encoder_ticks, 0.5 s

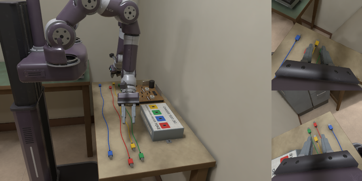R joints -11 42 49 92 -74 44 11, 316 -289 116, -10 -70 -71, -97 22 -8, 31. L joints -4 54 34 100 -84 43 18, 326 322 99, -11 69 -72, 96 25 9, 29. Torso joints 823. Base. Camera 170 -1017 605, 21 88 -42, 98 -21 4
1919,2525,2606,3100,1211,2547,2175,31,2002,2657,2433,3181,1089,2536,2248,29,823,0,0,2048

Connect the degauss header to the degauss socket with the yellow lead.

1843,2729,2603,2936,1148,2613,2156,31,1984,2802,2466,3070,980,2623,2240,29,823,0,0,2048
